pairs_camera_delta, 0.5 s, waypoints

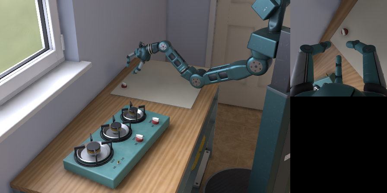R -72 -168 2022, -54 66 52, 81 57 11, 47, tips 0 -32 152, 28 16 153, -27 16 153. Base. Camera 1004, -1 -87 -49

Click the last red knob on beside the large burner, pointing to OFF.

position x=+0 y=+0 z=+0 grip=+1 thumb thumb_x=+0 thumb_y=+0 thumb_z=+0 index index_x=+0 index_y=+0 index_z=+0 middle middle_x=+0 middle_y=+0 middle_z=+0 | base forward=+8 left=+0 turn_left=+0.0
